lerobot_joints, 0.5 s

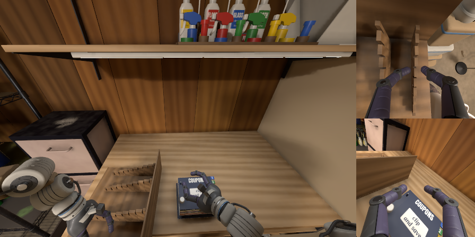R joints 32 35 -95 125 50 -45 90, 390 -59 1017, 79 50 -36, 61 -72 33, 36, tips 0 -27 146, 0 26 147. L joints 73 60 -96 120 -61 7 147, 242 237 946, -20 -43 -88, -98 4 21, 22, tips 0 20 146, 0 -19 147. Torso joints 611. Base. Head -2 32. Camera 105 -2 1503, 85 -3 -53, -3 -100 0
{"right_j1.pos": 32.4, "right_j2.pos": 34.7, "right_j3.pos": -94.6, "right_j4.pos": 125.1, "right_j5.pos": 49.8, "right_j6.pos": -44.9, "right_j7.pos": 90.2, "right_grip.pos": 29, "right_thumb_x.pos": 0.0, "right_thumb_y.pos": -26.8, "right_thumb_z.pos": 146.0, "right_index_x.pos": 0.0, "right_index_y.pos": 26.3, "right_index_z.pos": 146.9, "left_j1.pos": 73.2, "left_j2.pos": 60.4, "left_j3.pos": -95.6, "left_j4.pos": 120.0, "left_j5.pos": -61.1, "left_j6.pos": 6.7, "left_j7.pos": 146.9, "left_grip.pos": 17, "left_thumb_x.pos": 0.0, "left_thumb_y.pos": 19.7, "left_thumb_z.pos": 146.1, "left_index_x.pos": 0.0, "left_index_y.pos": -18.9, "left_index_z.pos": 146.6, "t1.pos": 611.5, "forward.pos": 0.0, "left.pos": 0.0, "turn_left.pos": 0.0, "pan.pos": -1.9, "tilt.pos": 32.0}

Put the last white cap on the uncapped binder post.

{"right_j1.pos": 32.4, "right_j2.pos": 34.7, "right_j3.pos": -94.6, "right_j4.pos": 124.9, "right_j5.pos": 49.8, "right_j6.pos": -44.7, "right_j7.pos": 90.4, "right_grip.pos": 29, "right_thumb_x.pos": 0.0, "right_thumb_y.pos": -27.3, "right_thumb_z.pos": 146.0, "right_index_x.pos": 0.0, "right_index_y.pos": 26.1, "right_index_z.pos": 147.0, "left_j1.pos": 71.8, "left_j2.pos": 58.2, "left_j3.pos": -98.7, "left_j4.pos": 118.4, "left_j5.pos": -57.7, "left_j6.pos": 4.1, "left_j7.pos": 146.1, "left_grip.pos": 17, "left_thumb_x.pos": 0.0, "left_thumb_y.pos": 19.1, "left_thumb_z.pos": 146.2, "left_index_x.pos": 0.0, "left_index_y.pos": -19.4, "left_index_z.pos": 146.9, "t1.pos": 612.5, "forward.pos": 0.1, "left.pos": 0.1, "turn_left.pos": 0.0, "pan.pos": -1.8, "tilt.pos": 32.1}
